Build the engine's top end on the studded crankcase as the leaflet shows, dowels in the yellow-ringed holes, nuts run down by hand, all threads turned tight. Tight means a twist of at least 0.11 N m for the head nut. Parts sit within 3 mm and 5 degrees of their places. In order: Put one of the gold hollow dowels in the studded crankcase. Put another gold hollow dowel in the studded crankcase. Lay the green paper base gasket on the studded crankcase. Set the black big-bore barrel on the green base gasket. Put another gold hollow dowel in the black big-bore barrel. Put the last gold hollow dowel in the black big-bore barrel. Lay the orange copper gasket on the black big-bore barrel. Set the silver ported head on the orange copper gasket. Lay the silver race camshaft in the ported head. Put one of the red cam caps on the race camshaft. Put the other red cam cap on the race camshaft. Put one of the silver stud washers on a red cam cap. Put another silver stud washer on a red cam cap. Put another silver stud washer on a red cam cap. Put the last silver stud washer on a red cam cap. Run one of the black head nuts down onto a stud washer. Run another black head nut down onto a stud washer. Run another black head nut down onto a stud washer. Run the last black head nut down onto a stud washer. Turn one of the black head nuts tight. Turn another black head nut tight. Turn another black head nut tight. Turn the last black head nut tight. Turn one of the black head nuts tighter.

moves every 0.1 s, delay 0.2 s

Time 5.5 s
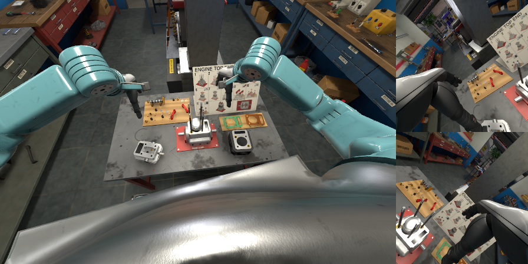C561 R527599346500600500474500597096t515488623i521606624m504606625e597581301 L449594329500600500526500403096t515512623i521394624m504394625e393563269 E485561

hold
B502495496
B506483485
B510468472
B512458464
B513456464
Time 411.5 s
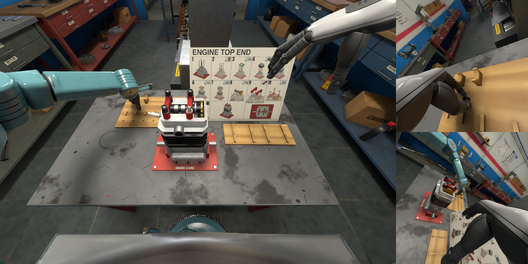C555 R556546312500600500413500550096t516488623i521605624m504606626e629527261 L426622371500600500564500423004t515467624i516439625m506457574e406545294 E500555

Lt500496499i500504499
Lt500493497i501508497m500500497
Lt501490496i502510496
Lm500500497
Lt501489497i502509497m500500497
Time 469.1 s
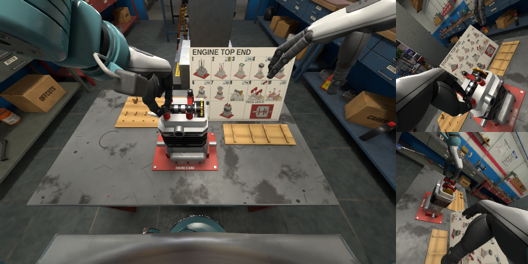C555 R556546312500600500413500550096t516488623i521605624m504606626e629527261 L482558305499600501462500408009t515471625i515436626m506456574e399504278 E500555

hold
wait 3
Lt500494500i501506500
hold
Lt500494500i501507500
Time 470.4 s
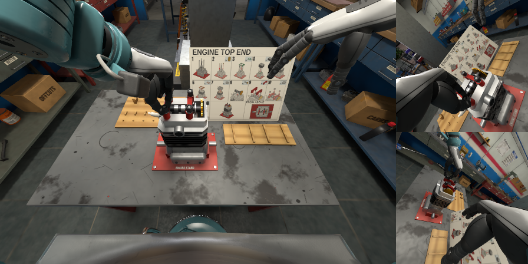C555 R556546312500600500413500550096t516488623i521605624m504606626e629527261 L483558305499600500461500408001t515465624i516442625m506456573e400504278 E500555

Lm500500497
Lm500500497
hold
Lm500500497
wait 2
L500499500499505500500m500500497
L500499500499511500500
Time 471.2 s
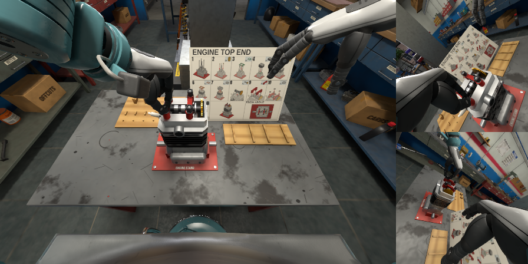C555 R556546312500600500413500550096t516488623i521605624m504606626e629527261 L483558305500600501461500408000t515464624i516442625m506456567e400504278 E500555

L500499500500513500500
L501499500500513500500m500499498
L501499500500513500500
L501499500500513500500
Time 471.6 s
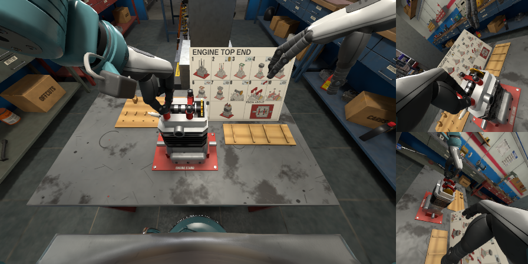C555 R556546312500600500413500550096t516488623i521605624m504606626e629527261 L483558305499600500448500414000t517464624i516442625m506456564e396507278 E500555

L501499500500508500500
hold
Lt499467484i507535481
hold
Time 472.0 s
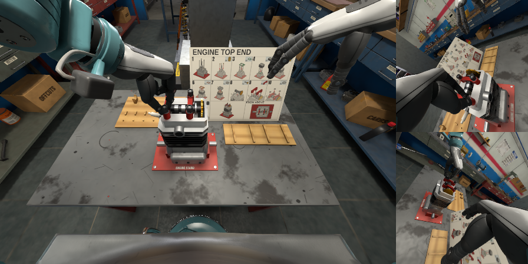C555 R556546312500600500413500550096t516488623i521605624m504606626e629527261 L483558305499600501437500423001t519464624i516442625m506455563e394510277 E500555

hold
L501499499500507499500e498502498
L501500499500513500500t498466483
L502500499499515500500
L502499499499515500500
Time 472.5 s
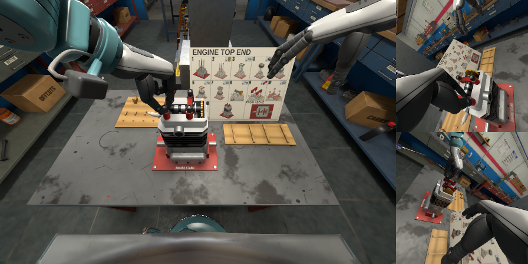C555 R556546312500600500413500550096t516488623i521605624m504606626e629527261 L483558305499600501430500429001t520464624i516442626m506455563e393511277 E500555

L502499499500515500500
L500500500500515500500t496467483i507535480
L496501505500514500500t500472485i506529483
L495501504500513500500
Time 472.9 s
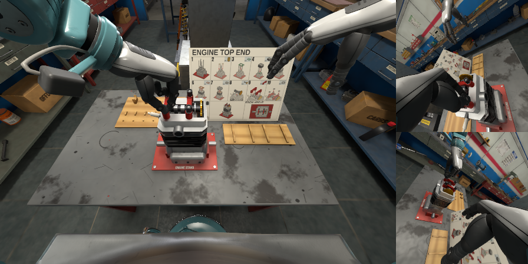C555 R556546312500600500413500550096t516488623i521605624m504606626e629527262 L484558304500600501417500444000t520455622i517448624m506455563e391514278 E500555

L496501504500508501500t494506503i499496501m500502512
L496501504500503501500t493504503
Lt493504503
Lt494502501i501505499m500499503
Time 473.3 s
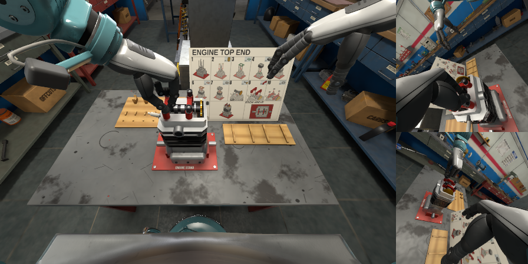C555 R556546312500600500413500550096t516488623i521605624m504606626e629527261 L484558304500600500409500458000t522453621i516447625m507457568e391517279 E500555

Lt495490495i504519492m500499498
Lt496478487i506530484m500500497
L497500503t497475485i504531481m500500497
L498496502i499530482m500500497
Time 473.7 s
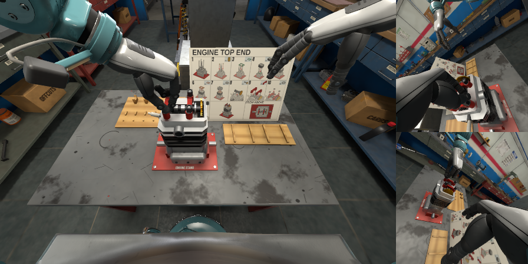C555 R556546312500600500413500550096t516488623i521605624m504606626e629527261 L483558304500600500409500458000t524453622i522447625m506456573e391517279 E500555

L497491503i504531481m500500497e500494497
L496488501t492508504i499497501m500500504e500492496
L497489499t492505502i500501499m500500503
L500492500t491504502i500501500m500500502
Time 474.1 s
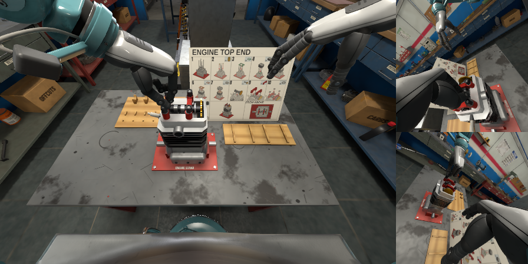C555 R556546312500600500413500550096t516488623i521605624m504606626e629527261 L483555305500600500409500458000t525449620i517450623m507456569e391516278 E500555

L501498500500500500500t492501500i501507498m500500498
Lt492500500i501508497
Lt493499499i502509496m500500498
L500500500t493498499i502510496m500500498
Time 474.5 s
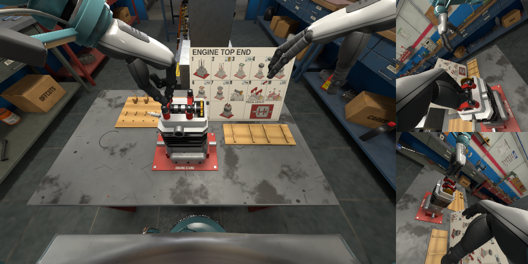C555 R556546312500600500413500550096t516488623i521605624m504606626e629527261 L483553305500600500409500458000t524451621i516446625m507457572e391514277 E500555

Lt493502500i501506498m500500499
L499499501t492511502i499497500m500500502
L498499501t492520502i498488501m500501503
Lt492521502i498487501m500501503
Lt496514501m500500502
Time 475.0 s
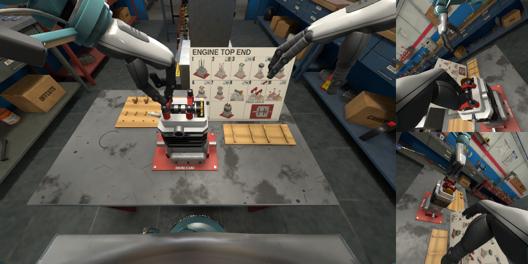C555 R556546312500600500413500550096t516488623i521605624m504606626e629527261 L483552305500600500409500458000t520459622i516444625m507457572e391515277 E500555

Li499495501m500499502
Lt499501501
hold
hold
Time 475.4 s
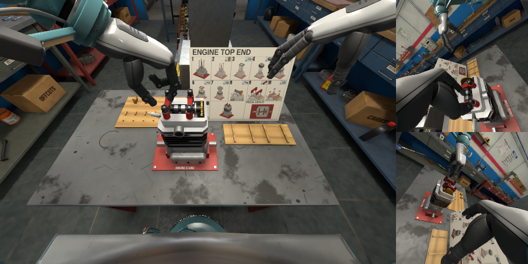C555 R556546312500600500413500550096t516488623i521605624m504606626e629527261 L482552305500600500409500458013t515473624i515433626m507456574e391515277 E500555

hold
L500506500t500499500
L500511500
L500513500499500499500
L500512500
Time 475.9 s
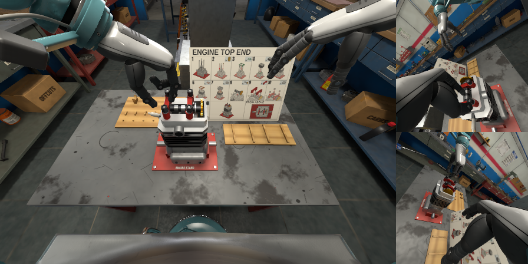C555 R556546312500600500413500550096t516488623i521605624m504606626e629527261 L482555305500600500409500458012t515472624i515433626m507456574e391516277 E500555

L500507500
hold
hold
hold
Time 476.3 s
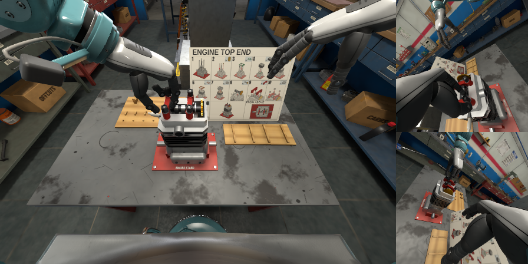C555 R556546312500600500413500550096t516488623i521605624m504606626e629527261 L482558305501600500409500458012t515472624i515433626m507456574e390517278 E500555

hold
Lt500499501i500501500
hold
L500501499500489500500t500499500
L500501499500470501500
L500500499500456501500
L500499500500451500500e522466500
L500499500501461499500
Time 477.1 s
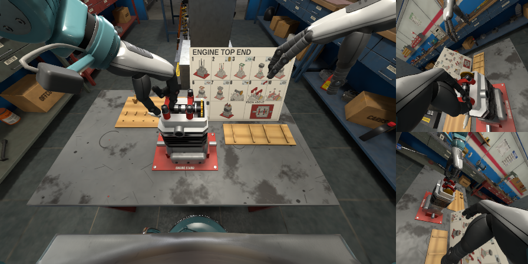C555 R556546312500600500413500550096t516488623i521605624m504606626e629527261 L482558305499600499432499427010t516471624i515434626m507456574e393511277 E500555

L500499500501481499500
hold
hold
hold
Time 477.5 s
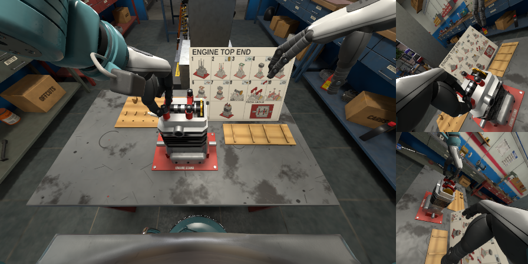C555 R556546312500600500413500550096t516488623i521605624m504606626e629527261 L482558304501600500461500408010t516471624i515434626m507456574e399504277 E500555

hold
Lt500496500i501508500
hold
Li501508500
Lt499496500
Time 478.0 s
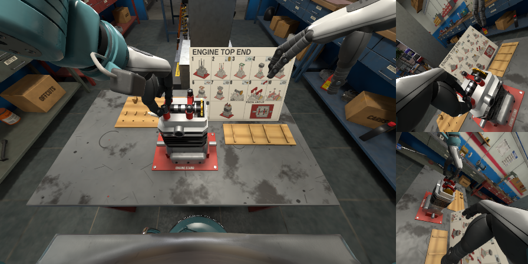C555 R556546312500600500413500550096t516488623i521605624m504606626e629527261 L482558304501600500461500408007t516469624i515437627m507456574e399504277 E500555

Lt499496500i500503499
Li500503499
Lt501489496i503519494m500500499
Lt503477490i506532486m500500497
Lt504467483i508541478
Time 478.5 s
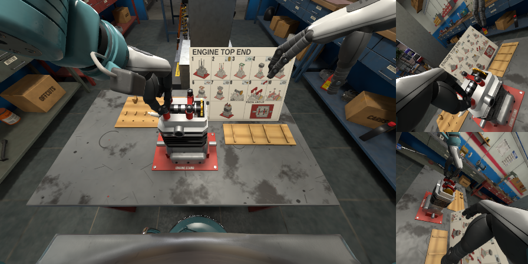C555 R556546312500600500413500550096t516488623i521605624m504606626e629527261 L482558304501600500461500408002t515465624i515440627m507456574e399504277 E500555

Li508540478m500500497
Lm500500497
Lm500500497
Lm500500497
hold
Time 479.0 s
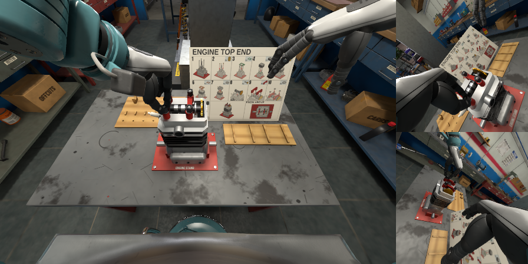C555 R556546312500600500413500550096t516488623i521605624m504606626e629527261 L482558305501600500461501408000t515464624i516442627m507456570e399504277 E500555

Lt504468484m500500497
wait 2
L500500499500505500500m500500497
L500500499500511501500
L500500499499514500500
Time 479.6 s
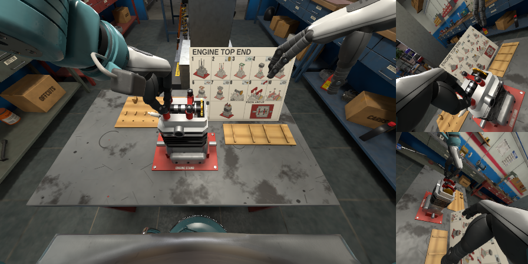C555 R556546312500600500413500550096t516488623i521605624m504606626e629527261 L482558305501600500461501408000t515464624i516442627m507456566e399504277 E500555

L500500499499514500500m500499498
L500500499500513500500
L501500499500513500500
hold
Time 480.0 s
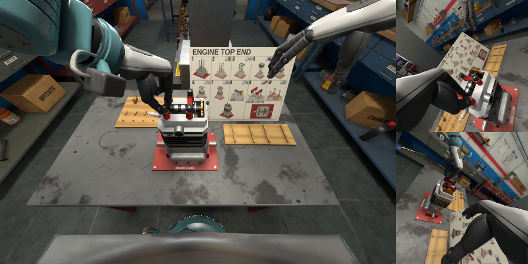C555 R556546312500600500413500550096t516488623i521605624m504606626e629527261 L482558305501600500446500416000t518464624i516442627m507456563e395507276 E500555

L501500499499503500500
L501500498
L501500498500501500500
hold
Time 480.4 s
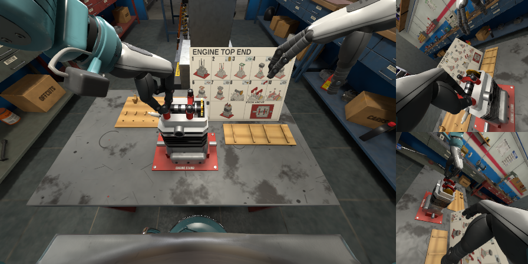C555 R556546312500600500413500550096t516488623i521605624m504606626e629527261 L482558305500600500437500423001t519464624i516443627m507455562e393510276 E500555

Lt499467483
L501500498499502500500
L501500498499507500500
L501500498500512500500e495504498
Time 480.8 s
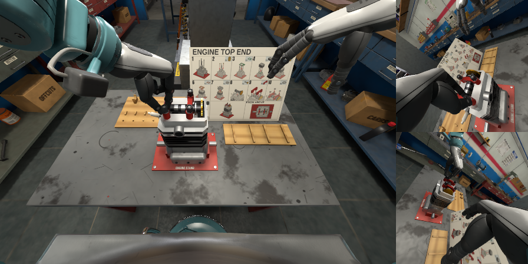C555 R556546312500600500413500550096t516488623i521605624m504606626e629527261 L482558305500600500436501423001t519464624i516443627m507455562e393510276 E500555

L501500498500515500500t497468484
L502500498499516500500
L502500498499516500500
L502500498500516500500
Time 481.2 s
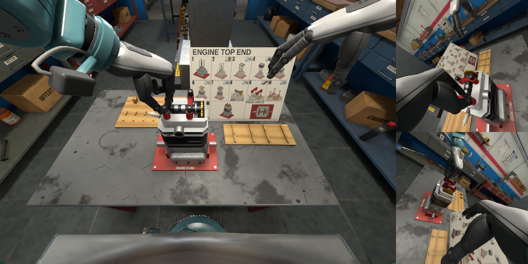C555 R556546312500600500413500550096t516488623i521605624m504606626e629527261 L482558305500600500426501433000t521464624i516442627m507455562e392512276 E500555

L502500497500517500500
L502500497499516500500
L502500497499510500500t492468484i508540477
hold
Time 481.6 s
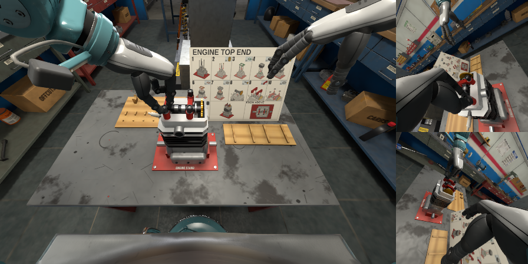C555 R556546312500600500413500550096t516488623i521605624m504606626e629527261 L482558305500600501413500451000t523464624i516443627m507455562e391516277 E500555

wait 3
Lt490468484
hold
hold
L500500499500500500500t489468483
hold
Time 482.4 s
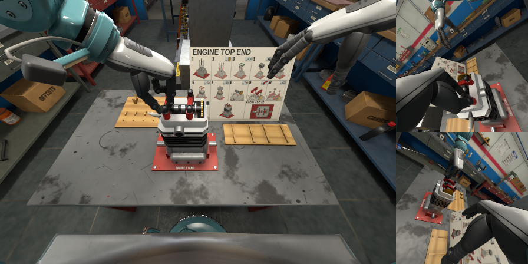C555 R556546312500600500413500550096t516488623i521605624m504606626e629527261 L482558305500600500409500458000t523464624i516443627m507455562e391517277 E500555

hold
Lt488468483i508541476
L500500500500500500500
hold
Lt487468484
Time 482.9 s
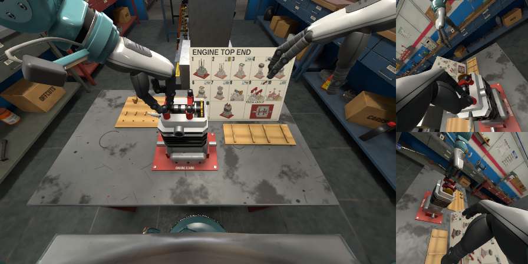C555 R556546312500600500413500550096t516488623i521605624m504606626e629527261 L482558306500600501410501457000t523464624i516443627m507455562e390517277 E500555

hold
Lt493476490i506530486
Lt496493498i502509497
Lt500501500i500499500
Li500498500
Lt499502500i500498500
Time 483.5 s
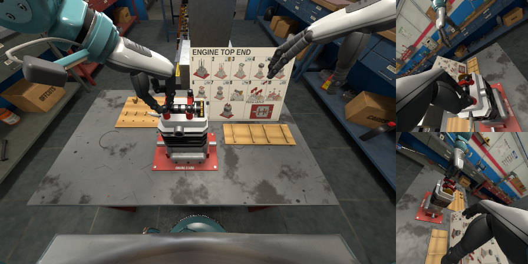C555 R556546312500600500413500550096t516488623i521605624m504606626e629527261 L482558306500600501410501456002t524465624i516442627m507455562e390517277 E500555

Lt499502500i500498500
Lt497506500i499494499m500500502
Lt493509500i499492498m500501505
Lt493507500i500494498m500503506
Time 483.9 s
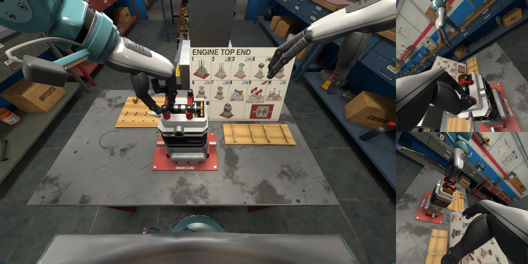C555 R556546312500600500413500550096t516488623i521605624m504606626e629527261 L482558306500600501410500457005t524468624i515439627m507455562e390517277 E500555

Lt495502500i500498499m499500505
Lt497498500i500501500m500500503
Lm500500502
Lm500500502
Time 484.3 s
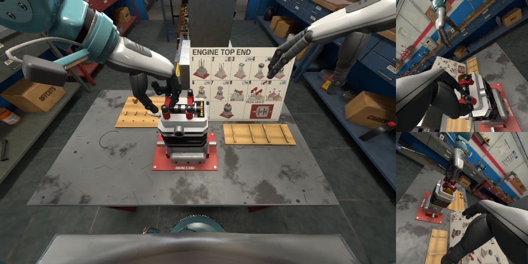C555 R556546312500600500413500550096t516488623i521605624m504606626e629527261 L482558306500600501410500457014t517474624i515433625m506457568e390517277 E500555

Lm500500502
L500498499500499500500m500500502
L501492498499496500500m500500502
L501487498499490500500m500500502
L501486503500485500500m500500502
L500490508500483500500m500500502
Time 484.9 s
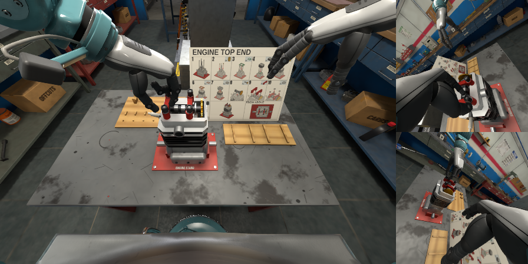C555 R556546312500600500413500550096t516488623i521605624m504606626e629527261 L482557305500600500411500455012t516472624i515434625m507457571e391516277 E500555

L500495514500482500500
L500498517500482500500
L499500518500482500500e510489502
L500500518500482500500
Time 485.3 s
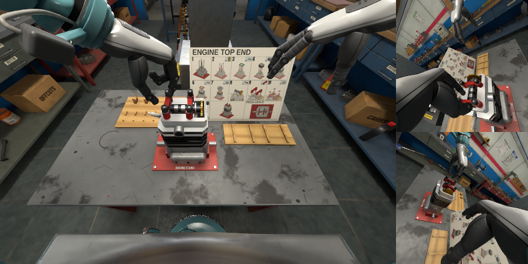C555 R556546312500600500413500550096t516488623i521605624m504606626e629527261 L483552309500600500424500434012t516472624i515434625m507457574e393511277 E500555

L500500518500481500500
L500502517501483500500
L500507511501490500500
L499512504500496500500
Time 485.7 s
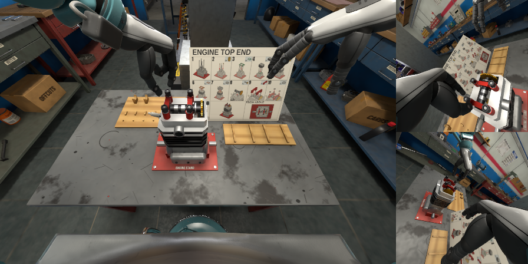C555 R556546312500600500413500550096t516488623i521605624m504606626e629527261 L482552316500600499446500416012t516472624i515434625m507457574e397507279 E500555

L499513501
L500511500
L500507499
hold
